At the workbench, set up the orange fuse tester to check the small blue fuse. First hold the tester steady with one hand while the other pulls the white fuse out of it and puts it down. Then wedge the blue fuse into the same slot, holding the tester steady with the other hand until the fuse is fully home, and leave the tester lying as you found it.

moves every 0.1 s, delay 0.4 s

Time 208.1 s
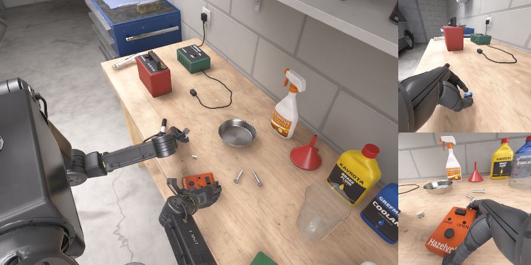C545 R502696375487570570598498521081t516480598i519598599m504598600r491598598l476590584e509646271 L488696432558574534550501413008t513475604i513446606m505463562r491466555l482467550e402669375

Lt500495500i501507500
Lt500495500i501506499
Li500504499
Lt500494498i500506498m500500499r500500499l500500499
Lt501488495i501508497m500500497r500500497l500500498
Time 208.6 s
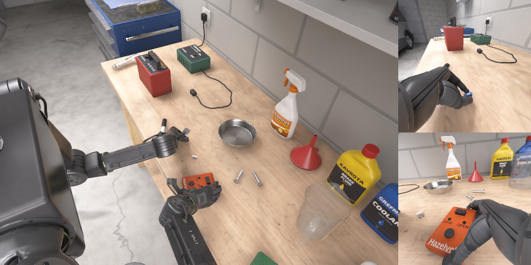C545 R502696375487570570598498521081t516480598i519598599m504598600r491598598l476590584e509646271 L488696432558574534550501413000t513469605i514453606m506463562r491466556l482467550e403669375

Ll501500498
Lm500500497l501500498
Lt502489496m500500497r500500498l501499498
L500498500r500500498
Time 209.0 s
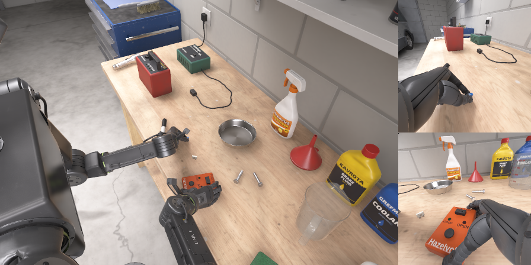C545 R502696375487570570598498521081t516480598i519598599m504598600r491598598l476590584e509646271 L488696432558574534550501413000t512469605i514456606m506463562r491466555l482467550e403669375

Rt492529507m500489502 L500491500
L500482500500501500500m500500497r500500498l500500498
L500473498500506500500
L501469495500512500500
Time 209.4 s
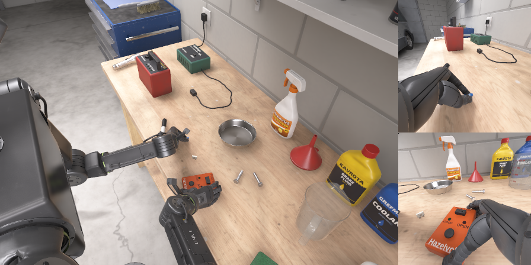C545 R502696375487570570598498521081t516480598i519598599m504598600r491598598l476590584e509646271 L488696432558574534550501413000t512469605i514458605m506463559r491466553l482467548e403669375

L503470491500518500500i501505498m500500498r500499498l500500498e487499503
L505475488500521500500
L506483484500522500500
L507488482500522500500m500499499r500499498l500499499
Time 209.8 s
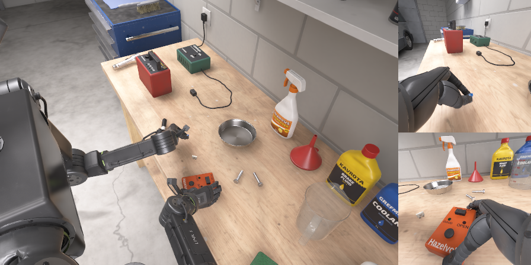C545 R502696375487570570598498521081t516480598i519598599m504598600r491598598l476590584e509646271 L488689432559574532547501412000t512470605i514458605m506463555r492466550l482466545e401669376

L507494481500523500500
L507497481499523499500
L507499482499523499500
L507499483499522500500
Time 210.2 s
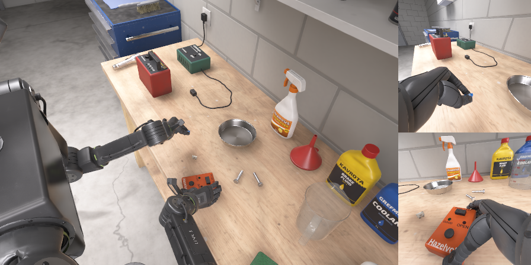C545 R502696375487570570598498521081t516480598i519598599m504598600r491598598l476590584e509646271 L490682428564575519527501404000t512470605i514458605m506463554r492465549l482466544e397668377

L507499483500523500500e485489525
L507500483500523500500e487487528
L508500484500523500500
L508500484499523500500
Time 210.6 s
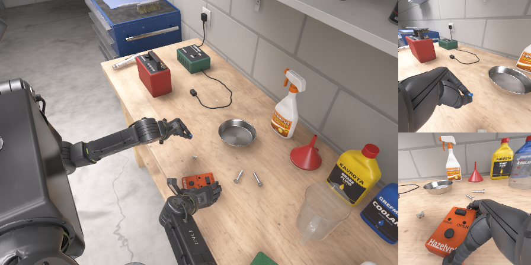C545 R502696375487570570598498521081t516480598i519598599m504598600r491598598l476590584e509646271 L493680420567574499497500400000t512469605i514458605m506462553r492464547l482465543e390666384

L508500484499523500500t503488496r500499500
L507500484499523499500
L507500484499523499500
L507500484499523500500
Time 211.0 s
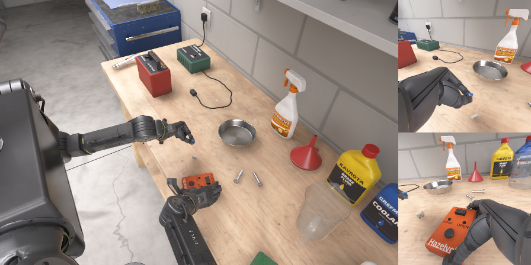C545 R502696375487571570598498521081t516480598i519598599m504598600r491598598l476590584e509646271 L496680413564575481471501404000t512469605i514458605m506462553r492464547l482465543e386661393

L508499484500523500500
L509499484500523500500
L509500483500523500500
L509500483499522500500
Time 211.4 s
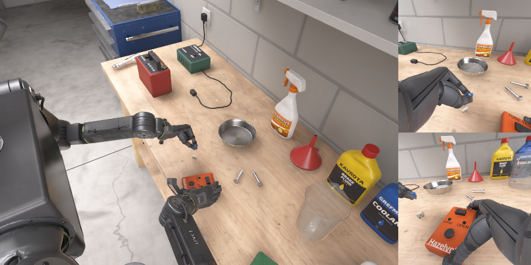C545 R502696375487571570598498521081t516480598i519598599m504598600r491598598l476590584e509646271 L498680407557574464446500416000t513470605i514458605m506462553r492464547l482465543e385656403

L509500482499522500500
L509499481499522500500
L510499479500523500500
L511499478500523500500
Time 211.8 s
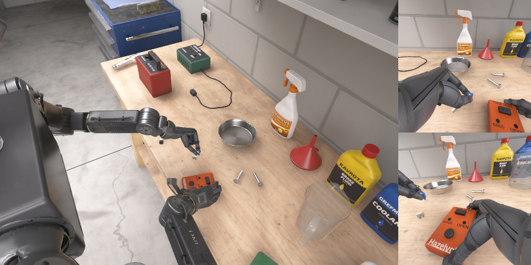C545 R502696375487571570598498521081t516480598i519598599m504598600r491598598l476590584e509646271 L501680401546575452428501431000t513470605i514458605m506462553r492464547l482465543e388651410

L512499476500522500500e528490510
L513500474500520500500
L512505473500516500500
L510510475500510500500
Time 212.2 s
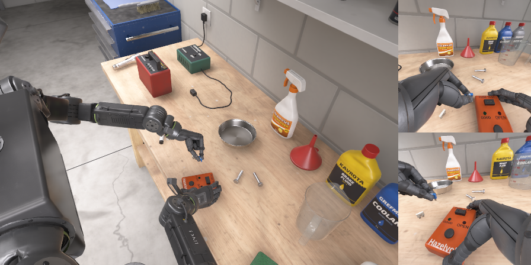C545 R502696375487571570598498521081t516480598i519598599m504598600r491598598l476590584e509646271 L503680394532574441412500452000t513469605i514458605m506462553r492464547l482465543e394645416

L507514482500505500500
L504516490
L501512496
hold
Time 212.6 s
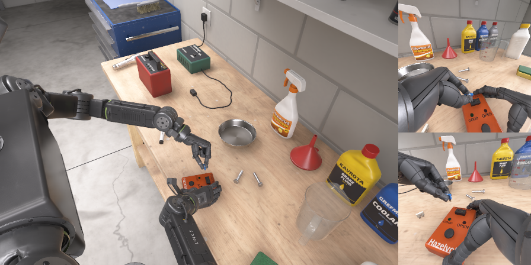C545 R502696375487571570598498521081t516480598i519598599m504598600r491598598l476590584e509646271 L507681386517574435403500475000t513469605i514458605m506462553r492464547l482465543e403643418

hold
hold
hold
L501500500501498503500
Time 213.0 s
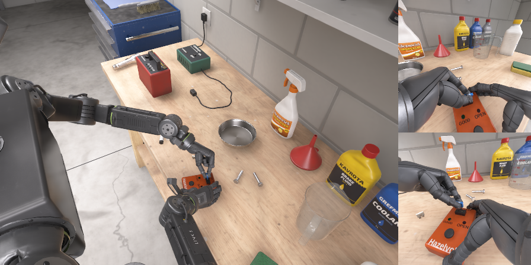C545 R502696375487571570598498521081t516480598i519598599m504598600r491598598l476590584e509646271 L509686381514574435402500479000t513469605i514458605m506462553r492464547l482465543e406646416

Rt493529507i497479506m501489502 L503501501501496505500
L503502500501496504500
L502503500
L500503500
L499503500
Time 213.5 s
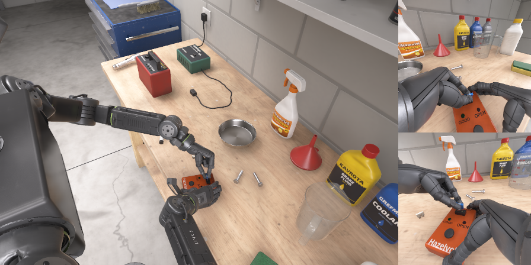C545 R502696375487571570598498521081t516480598i519598599m504598600r491598598l476590584e508646271 L509686381514575435402500478000t513469605i514457605m506462553r492464547l482465543e406646416

L499502501
L499502502
L499501503
L499500503
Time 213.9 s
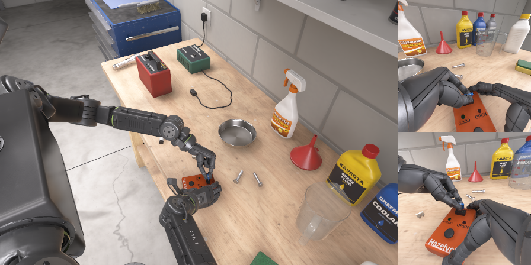C545 R502696375487571570598498521081t516480598i519598599m505598600r491598598l476590584e508646271 L510687381514576436403496475000t513469605i514457605m506462553r492464547l482465543e407646415

L499500503
hold
L500500501
L500500498
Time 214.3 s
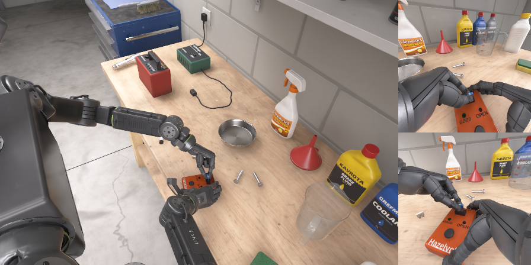C545 R502696375487571570598498521081t516480598i519598599m505598600r491598598l476590584e508646271 L509688382514576436403497475000t514469605i514457605m506462553r492464547l482465543e407646415

L501500497
L501500496
hold
L500500498
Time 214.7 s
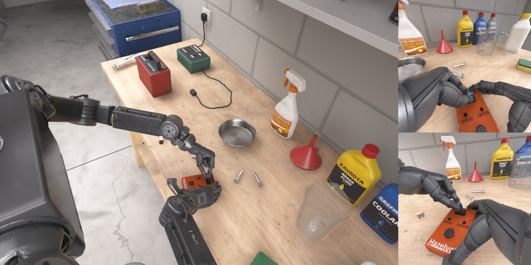C545 R502696375487571570598498521081t516480598i519598599m505598600r491598598l476590584e509646271 L509688382514575436403496475000t514469605i514457605m506462553r492464547l482465543e407646415

Lt500488496
hold
hold
L500500499500502500500
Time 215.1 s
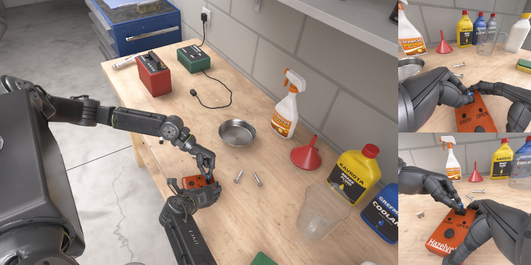C545 R502696375487571570598498521081t516480598i519598599m505598600r491598598l476590584e509646271 L509688381514576436403496475000t514469605i514457605m506462553r492464547l482465543e407646415

L500501499500504500500
L500501499500505500500
L500501500500505500500
hold
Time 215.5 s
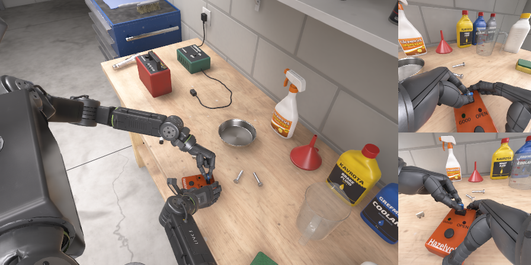C545 R502696375487571570598498521081t516480598i519598599m505598600r491598598l476590584e509646271 L509688381514576436403496475000t513469605i514457605m506462553r492464547l482465543e407646415

hold
hold
hold
Lt501480492i502513495m500500501
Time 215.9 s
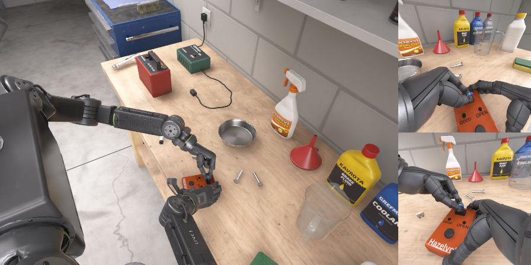C545 R502696375487571570598498521081t516480598i519598599m505598600r491598598l476590584e508646271 L509688381511576435402497480000t514469605i514457605m506462553r492464547l482465543e408646415

L500501499t503472486i504521489r500501500
Lt503470484i505524486
Lt503470484i505525486
L500502499t503472485i506527485m500500499r500499500
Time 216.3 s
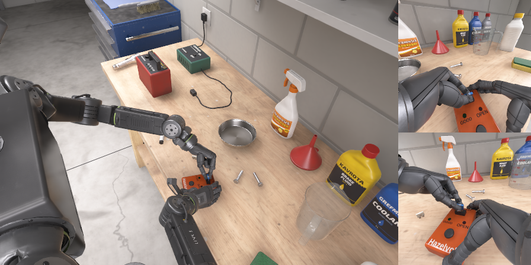C545 R502696375487571570598498521081t516480598i519598599m505598600r491598598l476590584e508646271 L509688381510576435402496481000t514468605i514457605m506462553r492464547l482465543e409646416

L500503500
L500505500
L499506499
L499506499t501473486r500500499
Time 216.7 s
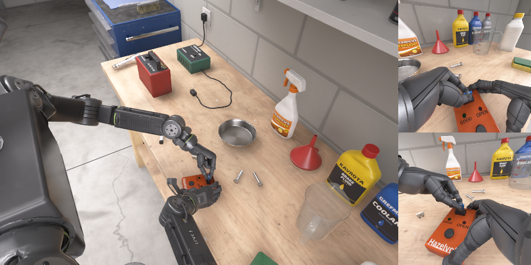C545 R502696375487571570598498521081t516480598i519598599m505598600r491598598l476590584e508646271 L509688381510576435402496481000t514466604i514456606m506462554r492464547l482465543e409646415

L499507499
Rt493528507i497480506m499489503r501483505 L499508499
L499509499t499474487
L499509499501500501500
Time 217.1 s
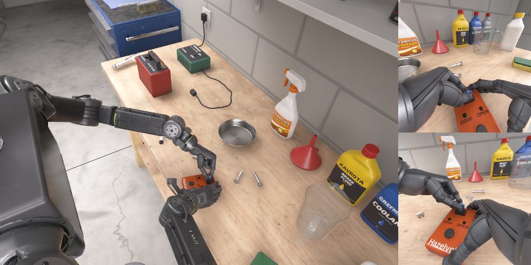C545 R502696375487571570598498521081t516480598i519598599m505598600r491598598l476590584e509646271 L510689381510575435402497481000t516465603i514455606m506462553r492464547l482465543e409646415

hold
Lt499475487i506529483
hold
hold
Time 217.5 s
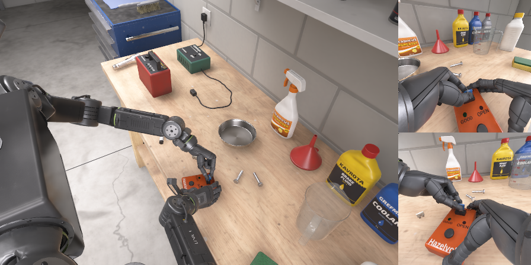C545 R502696375487571570598498521081t516480598i519598599m504598600r491598598l476590584e509646271 L509689382510575435402497481000t518464603i514455606m506462553r492464547l482465543e409646415

L500505497t497480490i505525487
Rt493527507m500489502 L500502497t496483493i504522490
L499501497t496485494i504519492
L499500498t496487495i503518493
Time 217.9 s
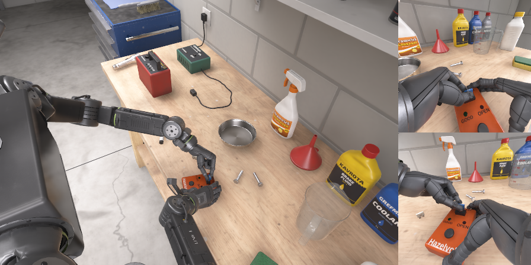C545 R502696375487571570598498521081t516480598i519598599m504598600r491598598l476590584e509646271 L509690382510576435402497481000t519464604i514455606m506462553r492464547l482465543e409646415

Lt497488495i503517493
Li503516494
L500501498t498488495i502515494
Lt498489496i502514495
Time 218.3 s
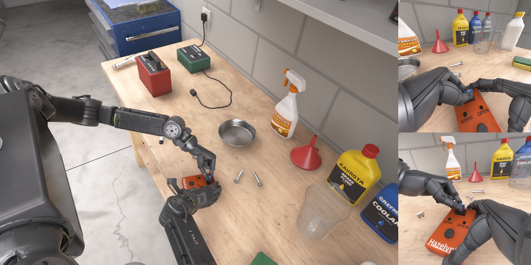C545 R502696375487571570598498521081t516480598i519598599m504598600r491598598l476590584e509646271 L509689381510576435402496481000t518465604i514455606m506462553r492464547l482465543e409646415

hold
Li502513495
hold
Lt499489496i502512496
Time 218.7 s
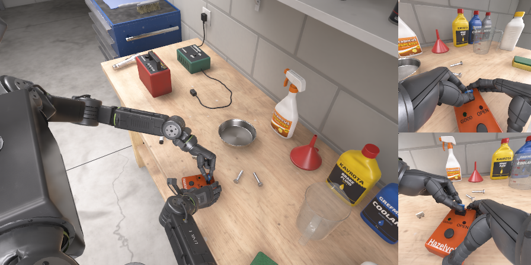C545 R502696375487571570598498521081t516480598i519598599m504598600r491598598l476590584e509646271 L509689381510576436402496481000t517466604i514455606m506462553r492464547l482465543e409646415

L499501499i500510496
L498500498
hold
Rt492527507i498481506m500490502r500483505 L498500498t499492498i501507498
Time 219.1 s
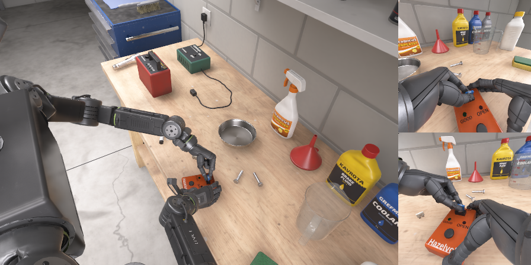C545 R502696375487571570598498521081t516480598i519598599m504598600r491598598l476590584e509646271 L509689381510576436402496481000t517467605i515456606m506462553r492464547l482465543e409646415

Lt500497499i500502499
Lt501500500i500499500
Lt501501500
Lt501502500i500498501
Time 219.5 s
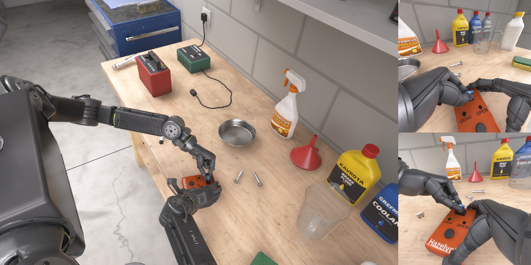C545 R502696375487571570598498521081t516479598i519598599m504598600r491598598l476590584e508646271 L509689381510576436402496481000t517467605i514456606m506462553r492464547l482465543e408646415

Rt492526507 Lt501502499i500497500
Lt500505499i499492500m500500501r500501501l500500501
Lt497508499i498489498m500501505l500501503
Lt496506500i499491498m500502506r500502505
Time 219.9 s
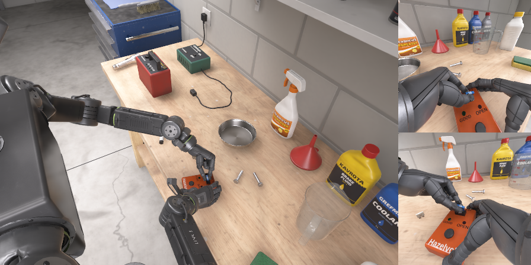C545 R502696375487570570598498521081t516479598i519598599m504598600r491598598l476590584e508646271 L509689381510576436402496481000t517470605i514455606m506462553r492464547l482465543e408646415

Rt492525506i497482505 Lt496501500i499496499m500501504r500501503l501501505
L500499500501500500500i500500501r500501503
L500498499506500501500i500502501m500500502r500501504l501501503
L500497498512500501500
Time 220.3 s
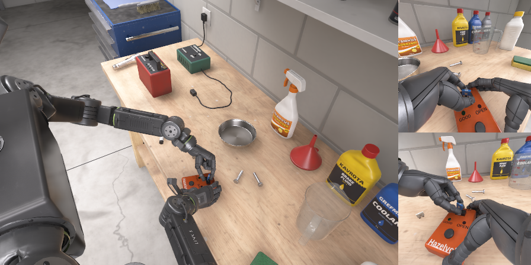C545 R502696375487570570598498521081t516479598i519598599m504598600r491597598l476590584e509646271 L509689381509576436402496481007t516475604i513448605m506463556r492465548l481466545e408646415

Rt492526507 L500497497516500502500r500500503l500500501
L500497497517499502500m500500502
L500497497517499502500r500500501
L500497497518499502500
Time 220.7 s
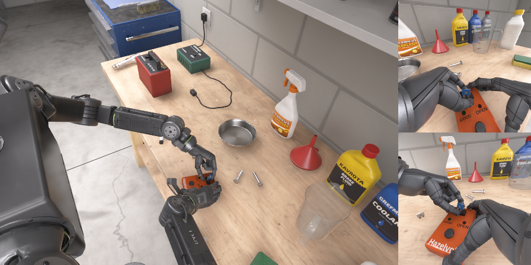C545 R502696375487571570598497521081t516480598i519598599m504598600r490598598l476590584e508646271 L509689381509578438402496481008t513475604i513446606m506464559r492466553l482467549e408646415

L500497497518500502500m499499501
L500497498517499502500
L501498498512499501500
Lm500500501
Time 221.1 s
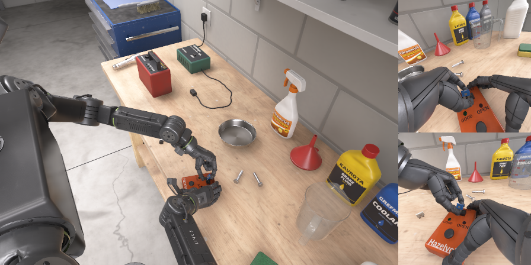C545 R502696375487571570598498521081t516479598i519598599m504598600r491597598l476590584e508646271 L509688380507589455402498480007t513475604i513447606m506464561r492466555l482467550e410646415

hold
hold
hold
Lt500496500i501506500
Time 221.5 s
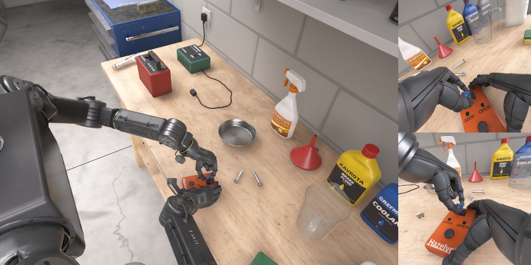C545 R502696375487571570598498521081t516479598i519598599m504598600r491597598l476590584e509646271 L509688380506596473402500479008t513475604i513447606m505463562r492467555l482467550e412647414

hold
Lt500496500i501506499
Lt500496500i501506499
Li500505500
Lt499496500
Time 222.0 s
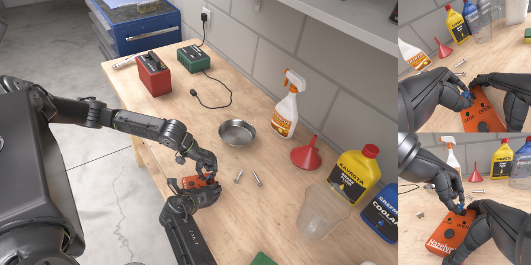C545 R502696375487571570598498521081t516479598i519598599m504598600r491597598l476590584e509646271 L509688380506596473402500479006t513475604i513448606m505464563r492467555l482467550e412647414

Lt500499500i500501500
Lt500495498i501505497m500500499r500500499
Lt501491497i502509496m500500497r500500497l500500498
Li501506497l501500498
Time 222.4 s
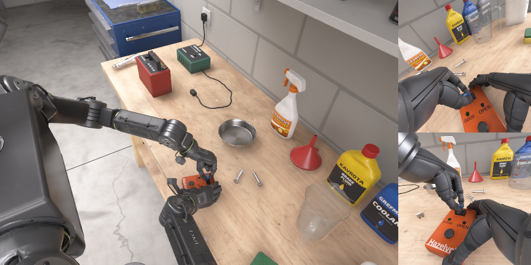C545 R502696375487571570598498521081t516479598i519598599m504598600r491597598l476590584e509646271 L509688380506596473402500479000t513470604i514455606m505463563r492467555l482467550e412647414

Rt491528507i498481506m501490502 Lt501486496i501508497m500500497
Lt501487497m500500497r500500498l501500498
Lr500500498
hold
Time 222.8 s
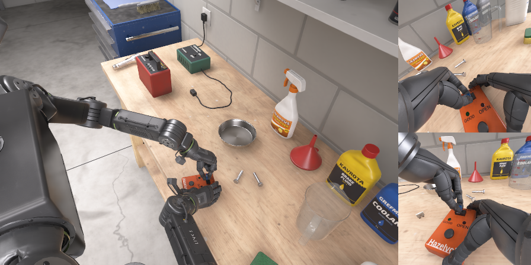C545 R502696375487571570598498521081t516479598i519598599m504598600r491597598l476590584e509646271 L509688380506596473402500479000t513471605i515459605m505463561r492467553l482467549e412647414

Lt502487496m500500497r500500498l500500498
Rt491526507m500491502
L499499500
L499498500i501507498m500500498r499499498l500500498
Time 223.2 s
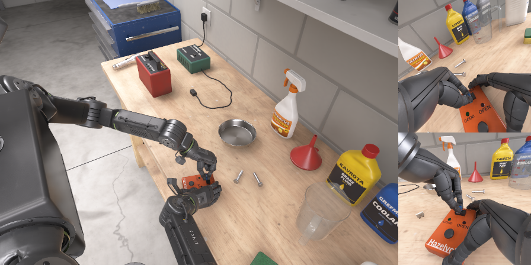C545 R502696375487571570598498521081t516479598i519598599m505598600r491597598l476590584e509646271 L509688380506596473402500479000t512470605i514459605m505463558r492467551l483467547e412647414

Ri498482505 L500497500499498500500
L501498500496494501500
L502499500493490501500t502488496m500499499r500499499l500499499e501502498
L502499500491488502500
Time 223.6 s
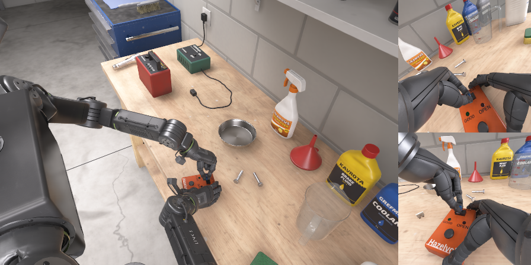C545 R502696375487570570598498521081t515479598i519598599m505598600r491597598l476590584e509646271 L509688380506596473402500479000t512470605i514459605m505463555r492467550l483467545e412647414

L502499500492489501500i502510496r500499499
hold
Rt492527507
L500500499
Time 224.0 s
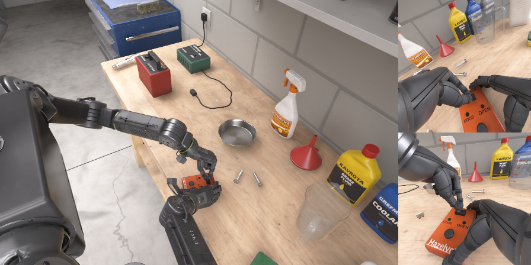C545 R502696375487571570598498521081t515479598i519598599m505598600r491597598l476590584e509646271 L509687380507595468404498471000t513468605i514456606m505463553r492466548l482466543e412647413

hold
hold
L498501498501498498500
L497501497502497496500
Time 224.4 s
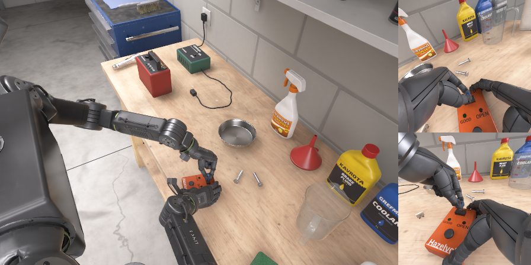C545 R502696375487571570598498521081t515479598i519598599m505598600r491597598l476590584e509646271 L510687380509593464407495464000t513468605i515456606m505462553r492465547l482466543e412648413

L497502497502497496500
L499502499
L499502500
L499502502
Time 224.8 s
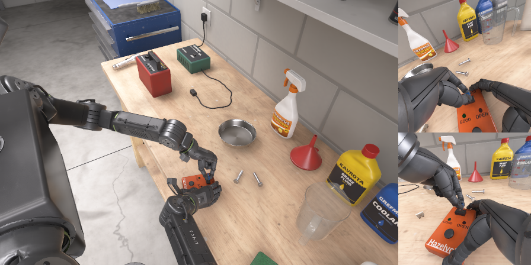C545 R502696375487571570598498521081t516479598i519598599m505598600r491597598l476590584e509646271 L509687380511593465407497463000t513468605i515456606m505462553r492465547l482466543e411649412

L499501502
hold
L500501501504500501500
L500501499507500502500
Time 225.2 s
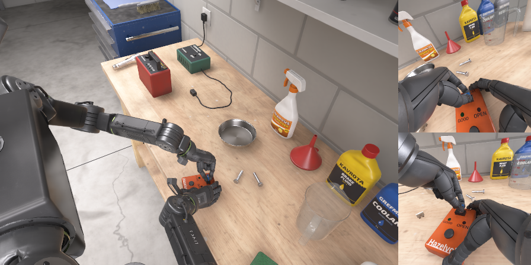C545 R502696375487571570598498521081t516479598i519598599m505598600r491597598l476590584e509646271 L509688380514593466408500461000t513468605i515456606m505462553r492465547l482466543e410650411

L500501498509498502500
L500501497509498502500
L500501497507500501500t503489496r500499500l500499500
L500501498505503501500
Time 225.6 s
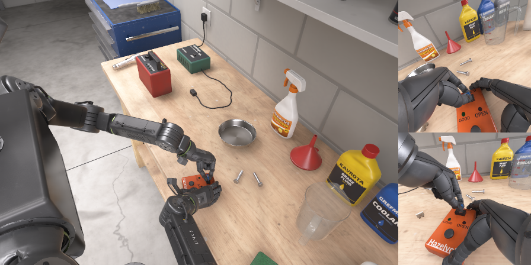C545 R502696375487571570598498521081t516479598i519598599m505598600r491597598l476590584e509646271 L509688380514594468408500461000t513468605i515456606m505462553r492465547l482466543e410650411

L500502499502503501500
L500502500499500500500
Rt493528507
L499501500
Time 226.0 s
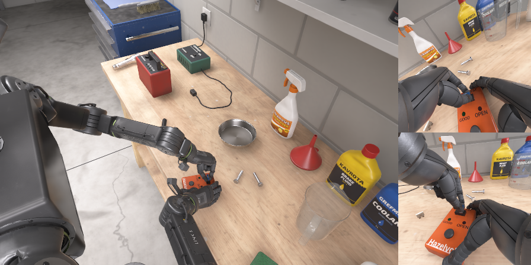C545 R502696375487571570598498521081t516479598i519598599m505598600r491597598l476590584e509646271 L509688379512597478408502461000t513468605i515456606m505462553r492464547l482465543e413651410

hold
hold
hold
L499501501495500499500
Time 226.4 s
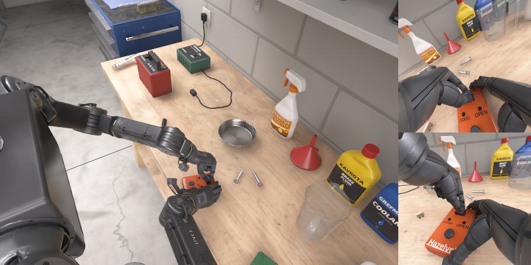C545 R502696375487571570598498521081t516479598i519598599m505598600r491597598l476590584e509646271 L509688379512597477408502461000t514468604i515456606m505462553r492464547l482465543e413651410

L499501503491500498500
L499502504487500497500
L499502504487500497500
L499502503490500498500
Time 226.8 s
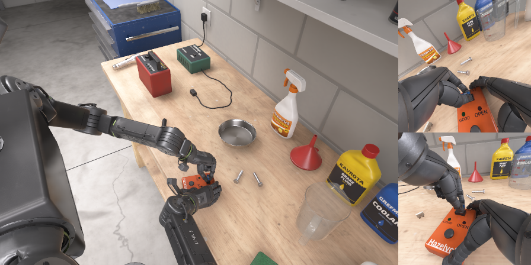C545 R502696375487571570598498521081t516479598i519598599m505598600r491597598l476590584e509646271 L509688379512597477408502461000t514468604i515456606m505462553r492464547l482465543e412651410

hold
hold
hold
L499501500t501488496i502513495
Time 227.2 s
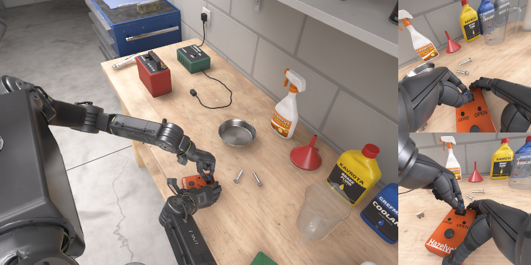C545 R502696375487571570598498521081t516479598i519598599m505598600r491598598l476590584e509646271 L509688380514592464408499461000t514468604i515456606m505462553r492464547l482465543e410650411

L498501499t502482493i503519492
Lt502481492i502520491
L499501498
hold
L498502500
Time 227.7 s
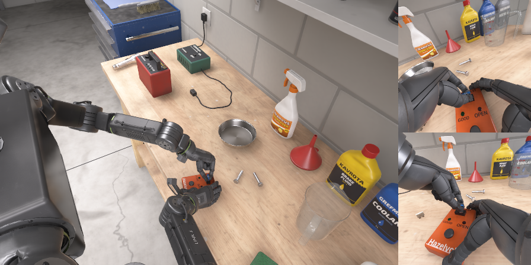C545 R502696375487571570598498521081t516479598i519598599m505598600r491597598l476590584e509646271 L509688380515591461408499461000t514468604i517456606m505462553r492464547l482465543e409650412

hold
L499503500
L499503500
hold
